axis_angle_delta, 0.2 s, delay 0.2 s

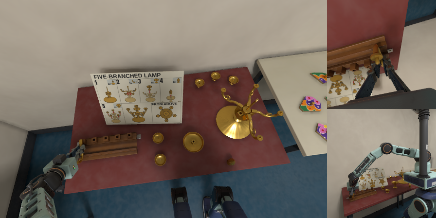R 369 620 63, 65 7 -76, -10 100 1, 11. Base. Camera 214 183 814, 43 3 -90, -2 -100 -4

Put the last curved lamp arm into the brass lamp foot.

position: -0.1 0.0 0.4; rotation: 0.81 -0.05 0.59 0.1; gripper: 0.0
base: 0.0 0.0 0.0
